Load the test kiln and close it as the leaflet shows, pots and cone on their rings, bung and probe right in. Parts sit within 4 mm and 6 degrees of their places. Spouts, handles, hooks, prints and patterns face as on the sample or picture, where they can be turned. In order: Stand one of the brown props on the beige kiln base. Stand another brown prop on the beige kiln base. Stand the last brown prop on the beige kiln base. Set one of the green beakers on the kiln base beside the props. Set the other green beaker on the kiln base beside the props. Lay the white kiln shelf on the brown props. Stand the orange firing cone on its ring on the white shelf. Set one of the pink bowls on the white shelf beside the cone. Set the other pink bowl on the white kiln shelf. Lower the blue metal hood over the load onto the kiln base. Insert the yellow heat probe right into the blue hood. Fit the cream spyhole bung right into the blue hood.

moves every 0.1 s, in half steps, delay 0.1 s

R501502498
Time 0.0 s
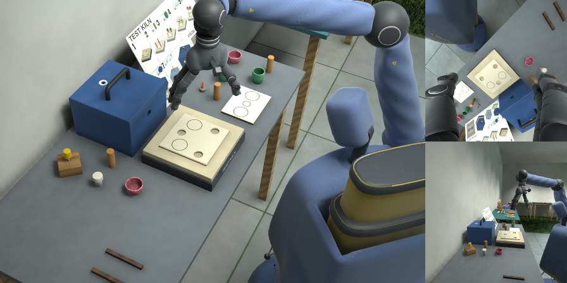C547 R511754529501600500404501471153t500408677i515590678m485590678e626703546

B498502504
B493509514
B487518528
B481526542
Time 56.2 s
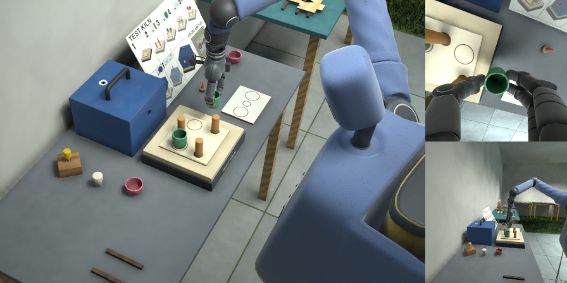C547 R517811589500600501517499599039t500468676i515529678m485529678e612687624

R446488422498468499500
R461498443499476502500
R477512467499484502500
R493512486
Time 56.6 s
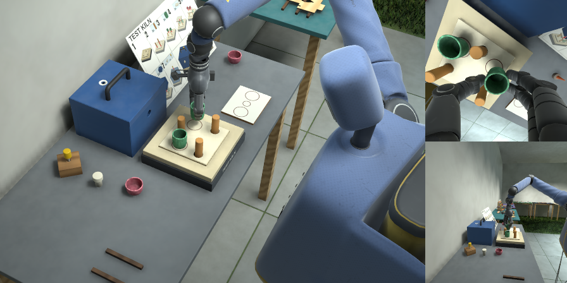C547 R506809573500600501493499600039t500468676i515529678m485529678e596683618

hold
hold
hold
R498514499498500499500
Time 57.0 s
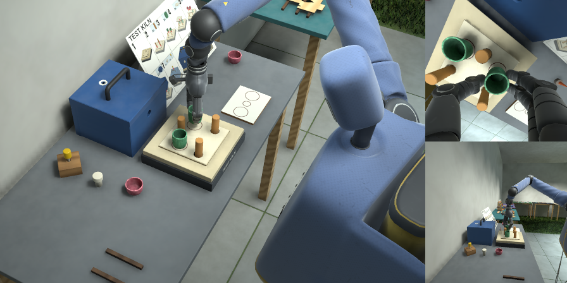C547 R505811571500600500490500599039t500468676i515529678m485529678e594684618

R497528501
R497530501
R500522500t500506499i500495499m500496499
R502512496t500502500i500498500m500499500
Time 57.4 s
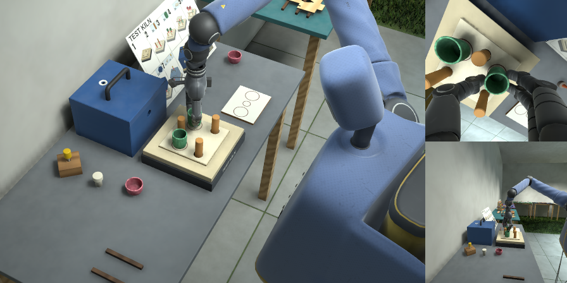C547 R504815572500600499490501599039t500468676i515529678m485529678e593687619

Rt500499500i500501500m500501500
Rt500498500i500502500m500502500
Rt500497500i500503500m500503500
Rt500496500i500504500m500504500
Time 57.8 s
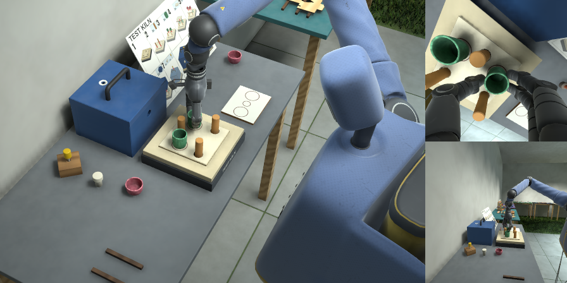C547 R504816572500600499490501599042t500467677i515531678m485531678e592688620

Rt500492500i500509500m500509500
hold
hold
hold
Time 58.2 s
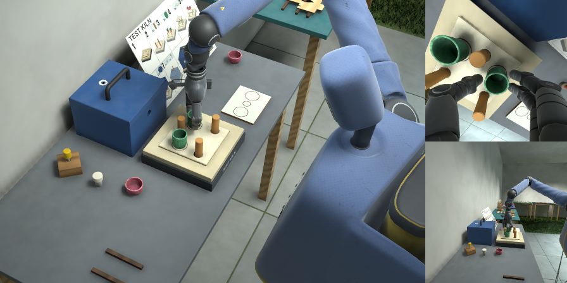C547 R504816572500600499490501599056t500460677i515538678m485538678e592688620

hold
hold
R501486498
R500470496
R500464496e512476492
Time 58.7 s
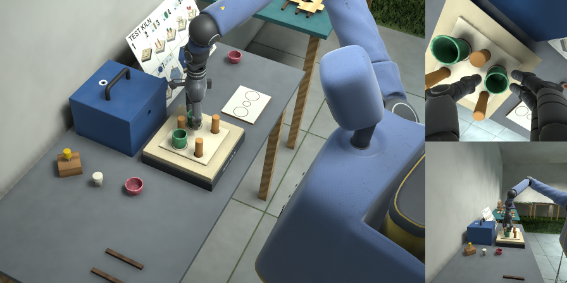C547 R504815572500600499490501599060t500458677i515540678m485540678e593687619

R502466496500504500500e512478492
R504470502500514500500e517484496
R509474506500524500500t500496500i500504500m500504500
R518480514500532500500t500488500i500513500m500512500
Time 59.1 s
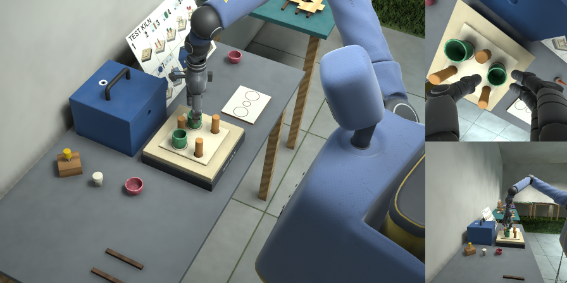C547 R504808572500600499494501600060t500458677i515540678m485540678e596683618

R528488522501534498500t500480500i500520500m500520500
R532492528501536498500t500479500i500521500m500521500
R532492528500538500500
R533492526500538500500
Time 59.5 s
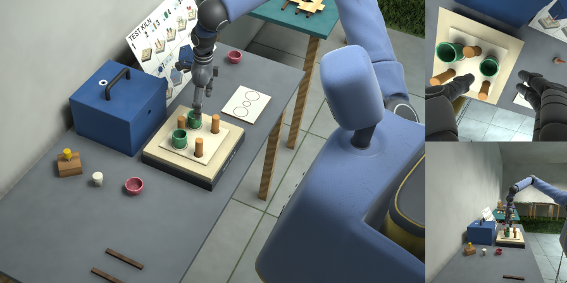C547 R510804577500600499520500598096t500440677i515558679m485558679e604683620

R533494526501536498500e542502508
R533498526501536498500
R531500525501536498500
R532504528500538500500
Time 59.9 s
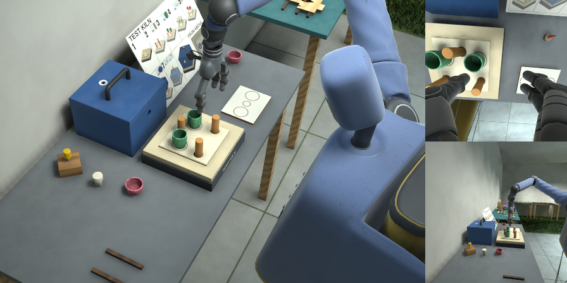C547 R517803583500600499547501588109t500433677i515565678m485565678e613685623

R532508528500538500500
R533514526501536498500
R531516525503536499500e533514509
R529520525503538499500e533514509
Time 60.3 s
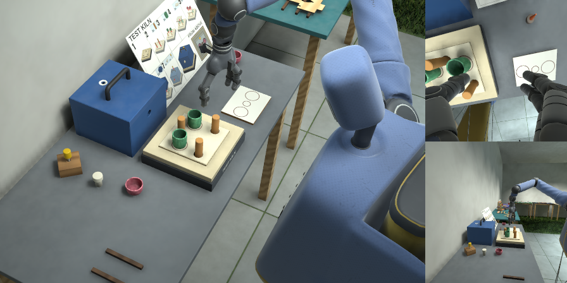C547 R524805590500600499570501572110t500433677i515565678m485565678e622689626

R527520524500538500500e535518510
R527522524500536500500e534524512
R530522523500536500500e535524510
R530522523501536498500e532526511
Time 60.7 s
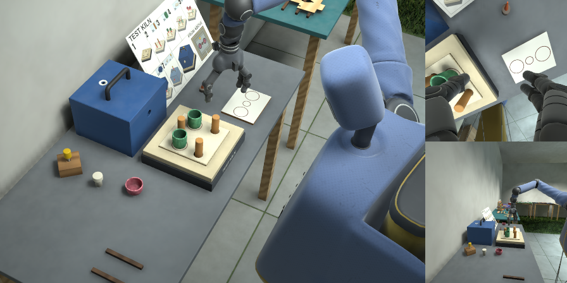C547 R530809596500600499587501549110t500433677i515565678m485565678e630693628

R530522523503536499500e533524509
R529522525502536501500e534522507
R530522523500538500500
R530522523500538500500
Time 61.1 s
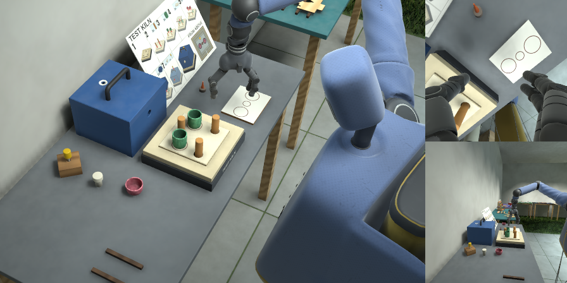C547 R536814602500600500597500523110t500433677i515565678m485565678e637698630

R529522525501538498500
R529520525501536498500
R527522524502536501500
R529522525502538501500e536520502
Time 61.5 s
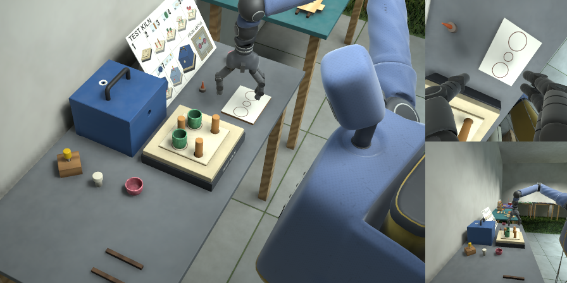C547 R543818607500600499600500494110t500433677i515565678m485565678e644703631

R530522523501538498500
R526520521500534500500
R524518521500530500500
R520514515501524498500
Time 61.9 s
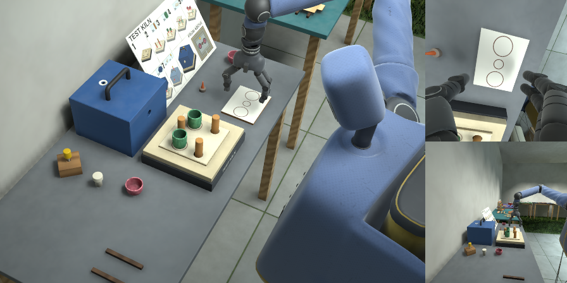C547 R549823613500600500594500467110t500433677i515565678m485565678e651708632

R514508508503516499500
R506504502502508501500
hold
hold
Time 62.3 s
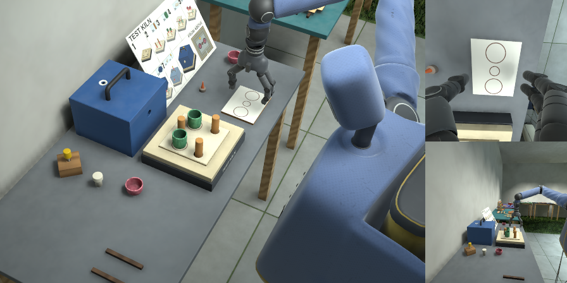C547 R552825616500600500589500455110t500433677i515565678m485565678e655711632

R501510498
R501522498
R501532498
R499538497e492508503
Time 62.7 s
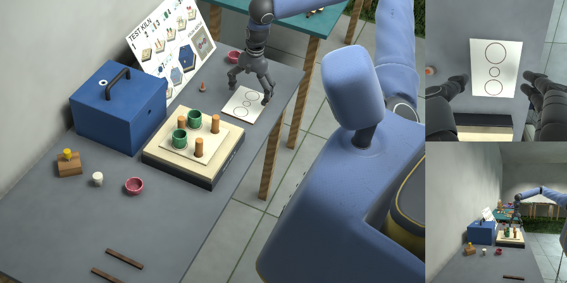C547 R552828616500600500589500455110t500433677i515565678m485565678e654712633

R499538497e492510503
R499532497
R501526498500500500500
R501518498
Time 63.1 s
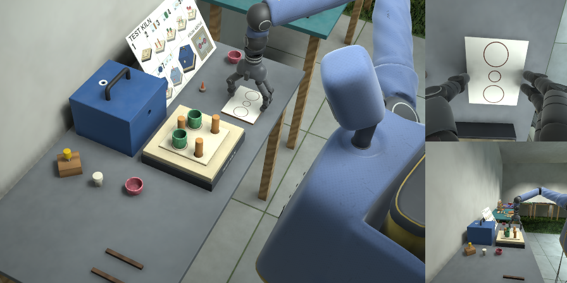C547 R552835616500600500589500455110t500433677i515565678m485565678e652714634

R501508498
Rt500506500i500496500m500496500
Rt500507500
Ri500495500m500495500
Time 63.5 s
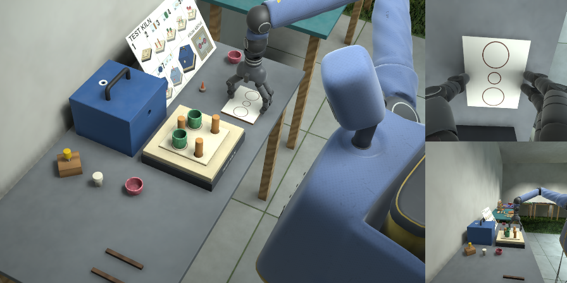C547 R552837616500600500589500455108t500435676i515565678m485565678e652715634

Rt500504500i500495500m500495500
hold
Ri500494500m500495500
Rt500499500m500494500
hold
Ri500494500m500494500
R499506497m500494501
Ri500494501m500494501
Ri500493501m500494501
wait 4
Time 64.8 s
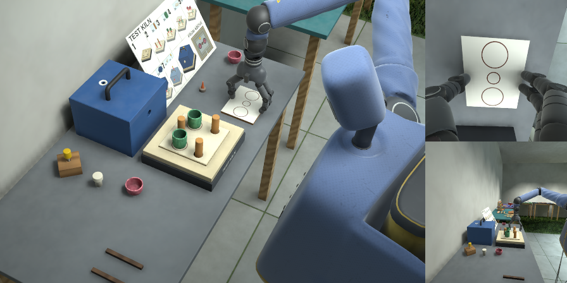C547 R552837616501600500589499455103t500435676i515560678m485561678e651715634

Rt500502500i500499500m500499500
Rt500514501i500490500m500490500
Rt500526500i500481500m500481500
Rt500534497i500473498m500473498
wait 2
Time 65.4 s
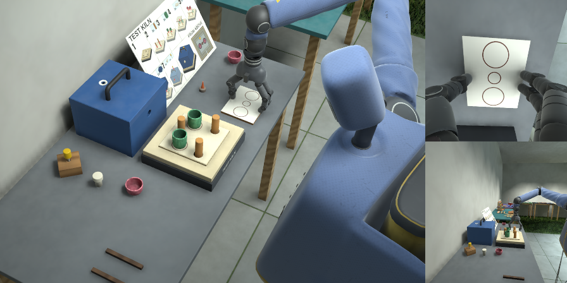C547 R552837616501600500589499455098t500438677i515559678m485559678e651715634

hold
R501496498
R499482497500500500500
R496464494
R493450486
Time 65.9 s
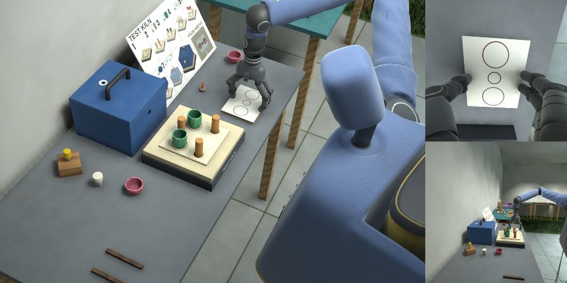C547 R552835616501600499589499455098t500438677i515559678m485559678e651715634

R483434474e493464491
R472422463e479452489
R464416455e472450489
R463416453500498500500e471450486
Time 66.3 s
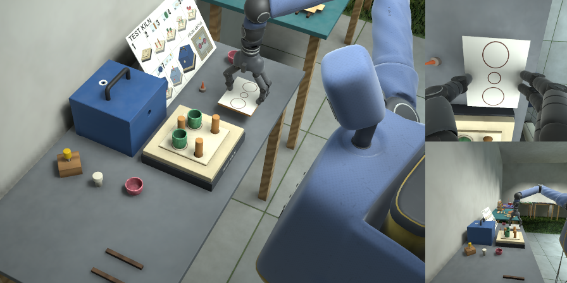C547 R547820610501600500589499454098t500438677i515559678m485559678e649707632

R463420448e466450484
R459422442e460444482
R452434437e447424470
R446444431e439424469
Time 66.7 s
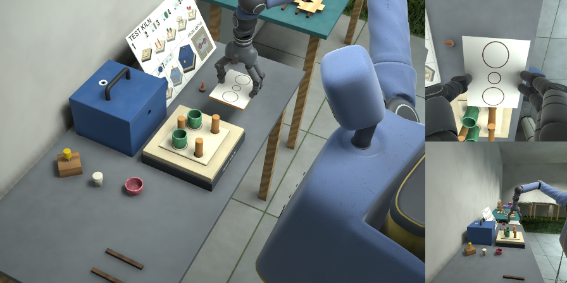C547 R538803599500600500589500455098t500439677i515559678m485559678e641695628

R442458425500498500500e433444475
R442472420e427462479
R440486419e421474481
R439494417e417480481
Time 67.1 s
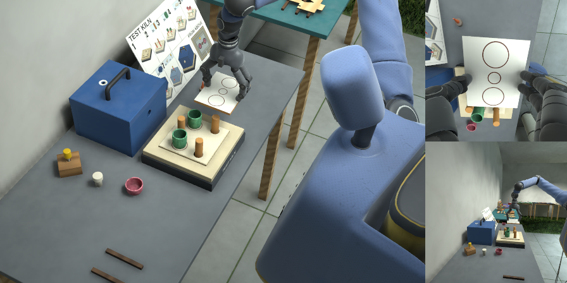C547 R526796583501600501590499456098t500439677i515559678m485559678e625682622

R437500416e413484480
R438502419e414488478
R441502422499498502500e419490476
R448502431e431494478
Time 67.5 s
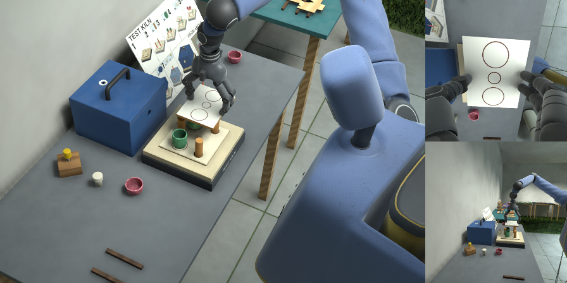C547 R512796566501600500590499456098t500439677i515559678m485559678e605677617

R465510453e451502487
R482516475e473510498
R494512489e490510503
Re501504503
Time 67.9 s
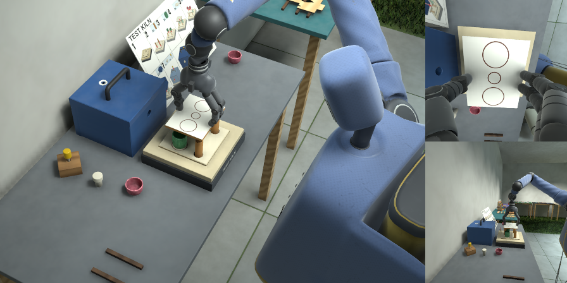C547 R506798557501600500590500456098t500439677i515559678m485559678e592677613

hold
hold
R502510496
R504522495
